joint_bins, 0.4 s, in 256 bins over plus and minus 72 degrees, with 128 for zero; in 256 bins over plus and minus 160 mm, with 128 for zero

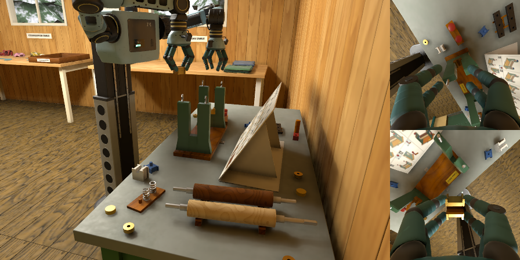R joints 122 46 -111 111 -69 85 0, 433 -162 332, 0 0 -100, -50 -86 0, 27, tips 19 -22 130, 19 22 130, -19 22 130, -19 -22 130. L joints 110 39 -104 107 -75 85 54, 446 125 299, 0 0 -100, 98 -19 0, 44, tips 19 30 131, 19 -31 131, -19 -31 131, -19 30 131. Torso joints 760. Base. Camera 1025 -1058 481, -47 81 -36, 86 50 1

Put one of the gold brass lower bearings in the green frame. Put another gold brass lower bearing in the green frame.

128 127 128 127 128 128 128 27 128 128 128 128 128 128 128 128 128 128 128 128 128 128 128 128 128 128 128 102 128 128 128 128 128 128 128 128 128 128 128 128 128 123 76 139
